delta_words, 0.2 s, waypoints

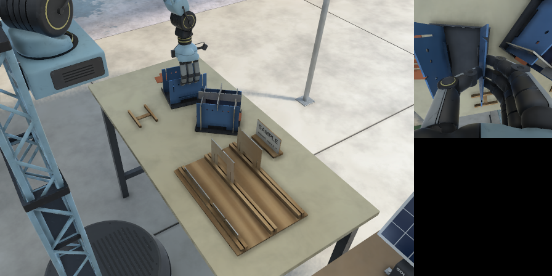R -87 964 1456, 4 100 -9, 36 -10 -93, 0, tips 0 -12 175, 30 9 177, 0 9 177, -30 8 178. Camera 1940, 0 67 74, 100 0 0

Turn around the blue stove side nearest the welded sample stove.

R up 13 near 1 tipaway 0t500523488i500488495m500488495r500486494
